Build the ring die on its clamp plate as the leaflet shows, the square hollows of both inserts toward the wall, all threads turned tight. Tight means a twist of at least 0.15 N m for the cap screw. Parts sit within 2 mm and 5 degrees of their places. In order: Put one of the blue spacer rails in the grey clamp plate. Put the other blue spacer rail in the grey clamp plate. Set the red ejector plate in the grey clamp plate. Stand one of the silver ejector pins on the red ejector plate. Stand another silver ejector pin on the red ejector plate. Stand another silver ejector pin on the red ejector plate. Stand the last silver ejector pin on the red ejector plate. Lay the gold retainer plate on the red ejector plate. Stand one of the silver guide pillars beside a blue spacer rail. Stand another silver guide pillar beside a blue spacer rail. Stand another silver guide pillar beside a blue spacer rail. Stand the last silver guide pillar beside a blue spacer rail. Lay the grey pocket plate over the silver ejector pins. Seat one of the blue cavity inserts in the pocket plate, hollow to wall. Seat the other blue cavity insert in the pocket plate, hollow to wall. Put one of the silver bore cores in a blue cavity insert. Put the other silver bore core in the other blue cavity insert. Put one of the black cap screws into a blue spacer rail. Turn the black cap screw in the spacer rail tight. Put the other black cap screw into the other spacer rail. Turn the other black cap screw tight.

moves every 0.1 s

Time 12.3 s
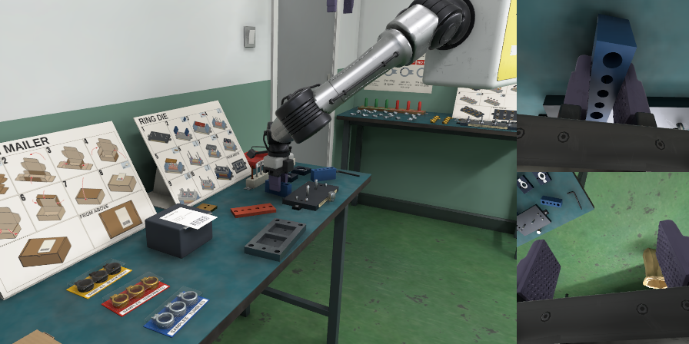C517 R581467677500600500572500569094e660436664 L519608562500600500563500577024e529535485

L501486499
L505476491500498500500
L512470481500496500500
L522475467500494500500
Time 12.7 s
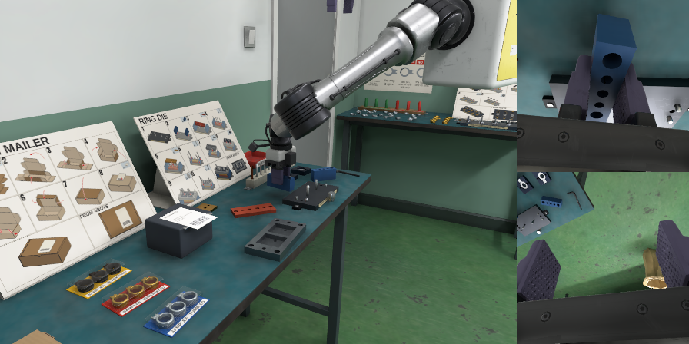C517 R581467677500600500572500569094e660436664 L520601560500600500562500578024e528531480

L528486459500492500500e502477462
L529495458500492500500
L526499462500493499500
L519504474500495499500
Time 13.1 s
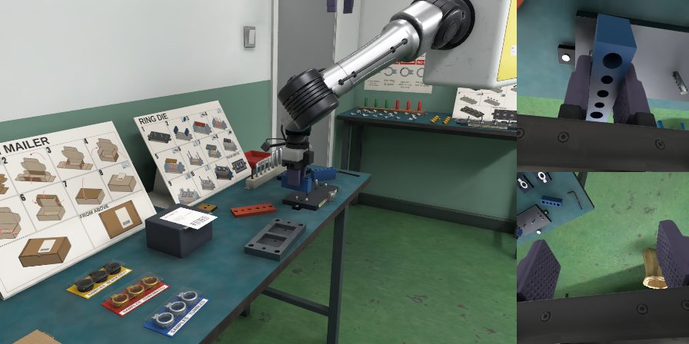C517 R581467677500600500572500569094e660436664 L531596544500600500554500584024e530522465

L510506485500497500500
L504504495
hold
hold
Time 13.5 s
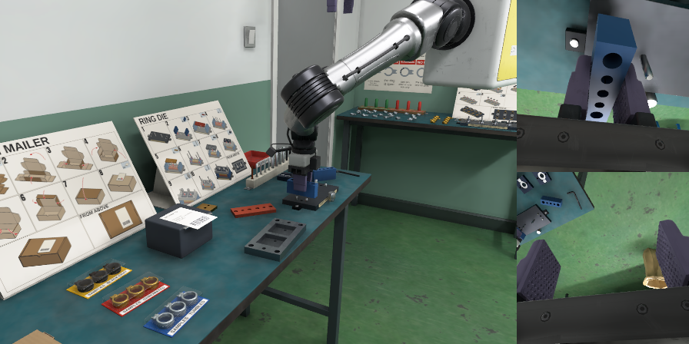C517 R581467677500600500572500569094e660436664 L536599538500600500550500586024e531521462

hold
L499502501
L499504501
L500507500
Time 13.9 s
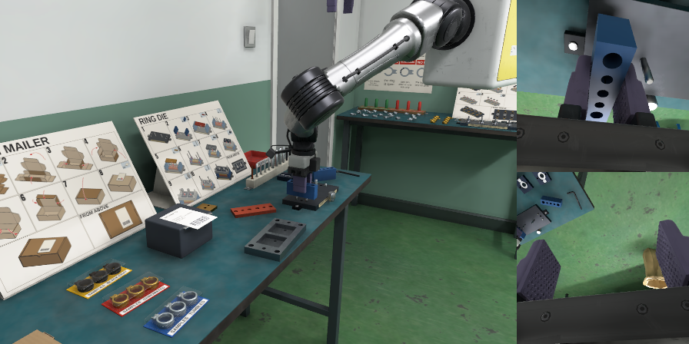C517 R581467677500600500572500569094e660436664 L535600538500600500550500586024e531522463

L500508499
L500507500
L499505500
L499502500499499500500
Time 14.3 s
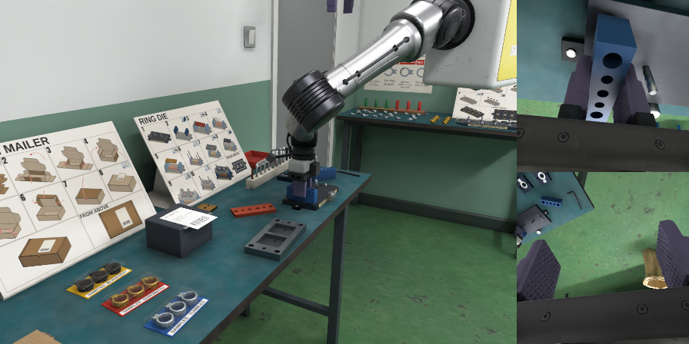C517 R581467677500600500572500569094e660436664 L535603538500600500550500586024e531524463

hold
L500499500500500500500
hold
hold
L500500500500500500510
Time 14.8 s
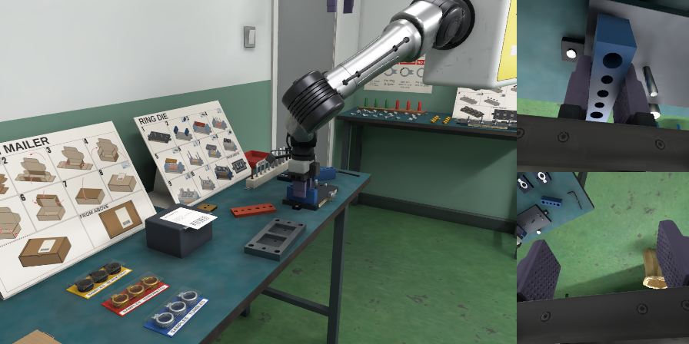C517 R581467677500600500572500569094e660436664 L535604538500600500550500587024e532524464

L500500500500500500509
hold
hold
hold
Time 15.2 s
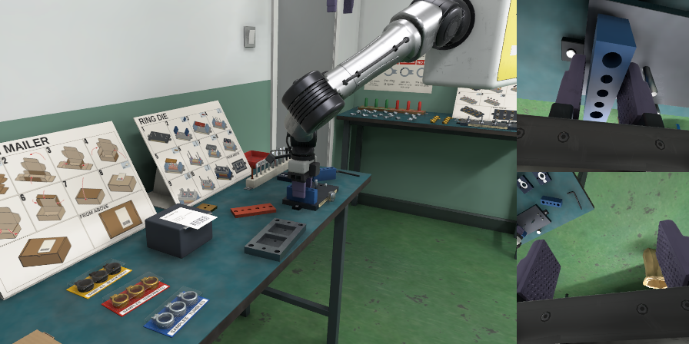C517 R581467677500600500572500569094e660436664 L535604538501600500550500587033e531524464

hold
hold
L500494500
L501486501500499500500
L503477510500496500500
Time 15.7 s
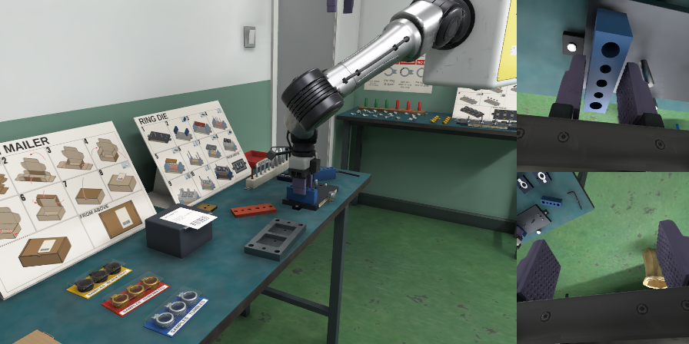C517 R581467677500600500572500569094e660436664 L536600538500600500549500587033e531523463

L508473522500491500505
L515480538500485500500
L520490548500480500500
L523497554500477500500e504538547
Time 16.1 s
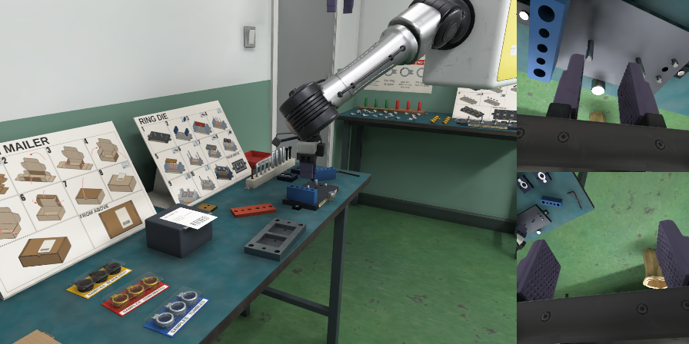C517 R581467677500600500572500569094e660436664 L542593554501600500528500596038e531530472

L523500554500477500500
L522501554500477501500
L522501553500477500500
L522501554500477500500
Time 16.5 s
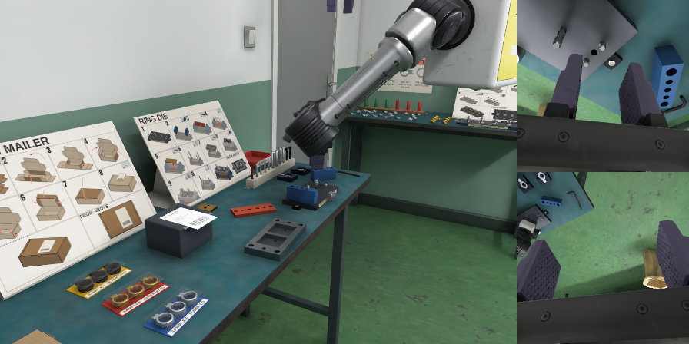C517 R581467677500600500572500569094e660436664 L551593577501600500494500600038e535545494

L522502553500478500500
L521504549500480501500
L518506542500482501500e519514542
L512508529500487500500
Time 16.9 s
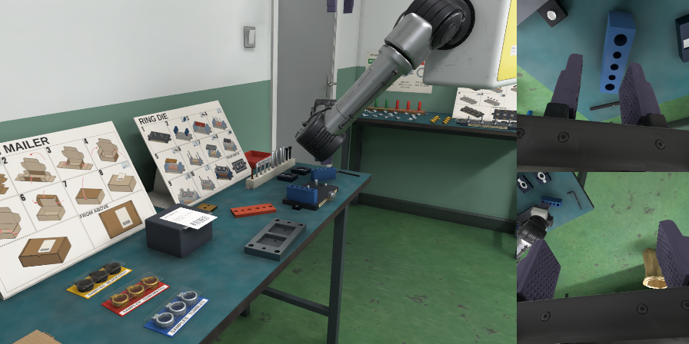C517 R581467677500600500572500569094e660436664 L559595594500600499469501595038e544554514

L506508517501493500500
L502507506501497500500
hold
L500500500500500500500
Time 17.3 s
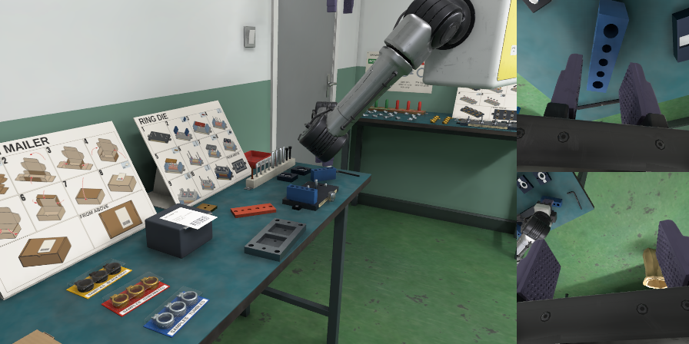C517 R581467677500600500572500569094e660436664 L560597599500600500463500593038e546555518

L500499500
L500500500
L500505500
L500510500
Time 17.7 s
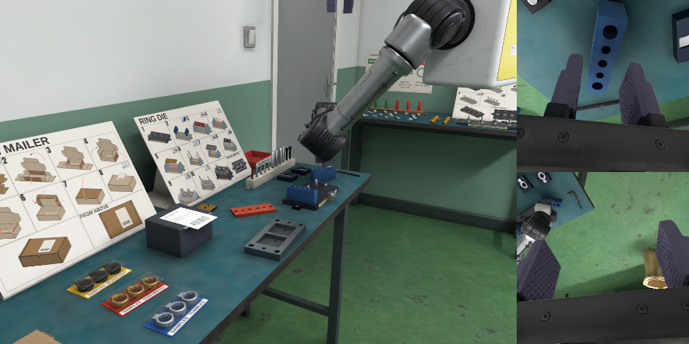C517 R581467677500600500572500569094e660436664 L560598599500600500463500593038e546556518

L500518500
L500523500
L500521500
L500514500
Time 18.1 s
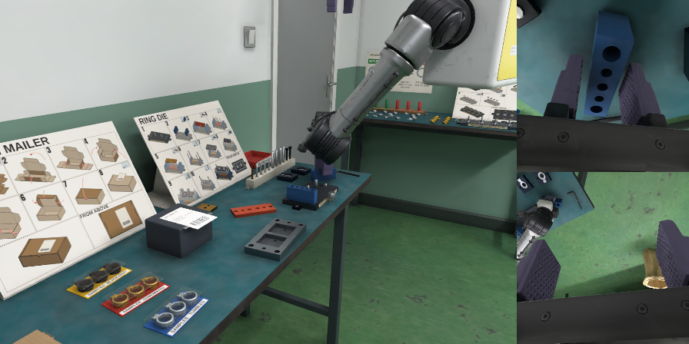C517 R581467677500600500572500569094e660436664 L560606599500600500463500593038e549557518

L500507500
hold
hold
L500500500500500500462
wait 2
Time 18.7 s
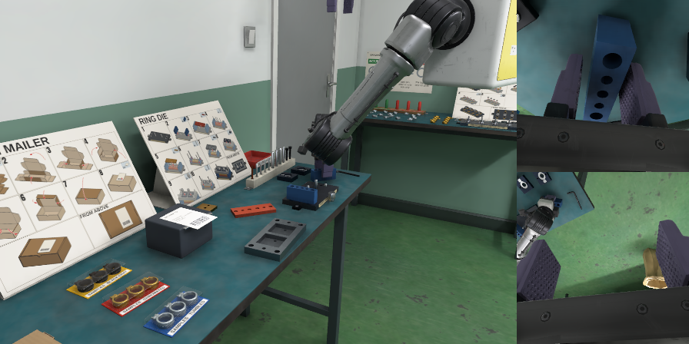C517 R581467677500600500572500569094e660436664 L560608599500600500463500593038e549558518

hold
hold
hold
hold
hold
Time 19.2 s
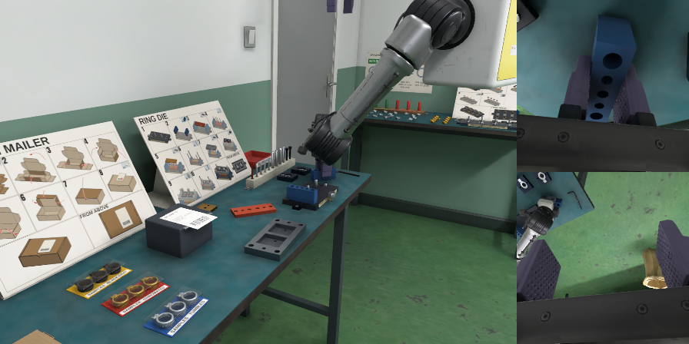C517 R581467677500600500572500569094e660436664 L560608599500600500463500593024e549558518

L499494498500503500500
L498488493500507500500
L496482483500517500500e482488485
L493478472500527500500
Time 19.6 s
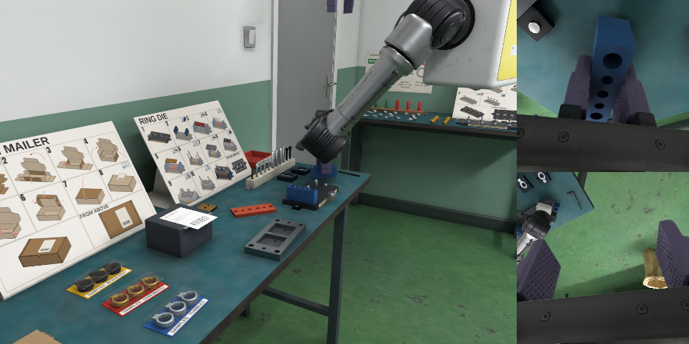C517 R581467677500600500572500569094e660436664 L560603594500600500479500598024e546556515

L491480463500535500500
L490484459500539500500
L491490459499539500500
L492493464500535500500
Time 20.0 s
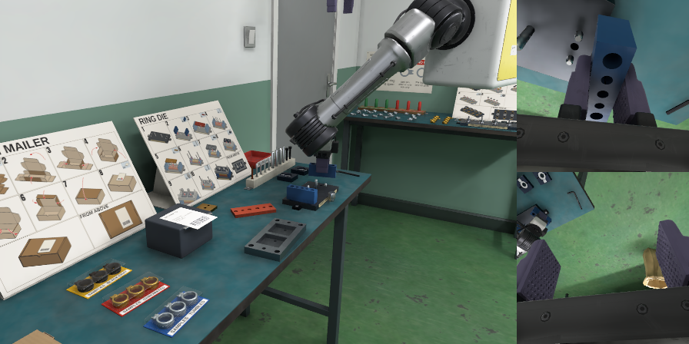C517 R581467677500600500572500569094e660436664 L556598580500600500526500596024e536547501

L495499474500525499500
L497504484500515499500
L499504494
hold
